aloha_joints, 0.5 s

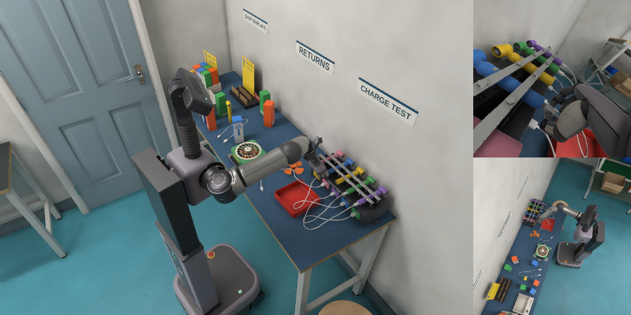R joints 106 18 41 74 87 84 -17, 581 -216 105, 28 -14 -95, -28 -96 6, 2, tips 15 29 90, 16 48 92, 6 38 53, -8 36 47. Torso joints 772. Base. Camera -311 -869 1260, 39 61 -69, 79 -60 -9
[1.848, 0.321, 0.710, 1.287, 1.516, 1.465, -0.299, 0.02, 0.015, 0.029, 0.090, 0.016, 0.048, 0.092, 0.006, 0.038, 0.053, -0.008, 0.036, 0.047, 0.772, 0.000, 0.000, 0.000]

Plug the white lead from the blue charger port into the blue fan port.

[1.834, 0.293, 0.696, 1.246, 1.496, 1.468, -0.337, 0.01, 0.020, 0.056, 0.070, 0.022, 0.024, 0.070, 0.006, 0.037, 0.053, -0.008, 0.036, 0.047, 0.772, 0.000, 0.000, 0.000]
